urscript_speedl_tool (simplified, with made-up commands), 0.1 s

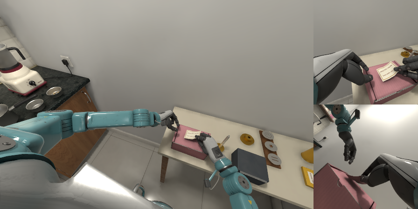R 197 547 296, -27 58 77, -19 -81 55, 0, tips 15 41 123, 17 50 125, 7 45 63. L 101 536 350, 61 77 -21, -33 0 -94, 6, tips 15 -31 124, 15 -62 125, 6 -43 75. Base. Camera 1468, 0 73 69, 100 0 0

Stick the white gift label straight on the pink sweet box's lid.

right: speedl(in_tool([-0.004, -0.073, 0.028, 0.00, 0.00, 0.00]), a=5)
right: rq_move(255)
right: set_thumb([0.000, 0.000, 0.000])
right: set_index([0.000, 0.000, 0.000])
right: set_middle([0.000, 0.000, 0.000])
left: speedl(in_tool([0.000, 0.000, 0.000, 0.00, 0.00, 0.00]), a=5)
left: rq_move(237)
left: set_thumb([0.000, 0.000, 0.000])
left: set_index([0.000, 0.000, 0.000])
left: set_middle([0.000, 0.000, 0.000])
set_base([0.000, 0.000, 0.00])
